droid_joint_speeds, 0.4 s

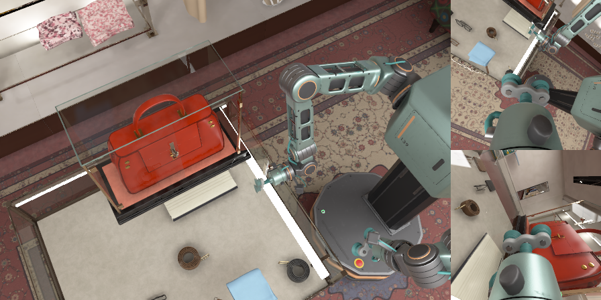R joints 112 14 20 119 2 93 72, 601 -206 1042, 100 -6 -4, 4 -5 100, 0. L joints 147 35 57 91 44 -58 102, 529 141 1363, 8 -57 -82, -94 -31 12, 40. Torso joints 751. Camera 929 198 2362, -21 -39 -90, -87 49 -1

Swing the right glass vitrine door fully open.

[0.15, -0.78, -0.73, 0.29, 0.31, 0.29, 1.29, 1.00, 0.02, 0.02, 0.00, 0.03, 0.01, 0.01, 0.01, 0.00, 0.002]
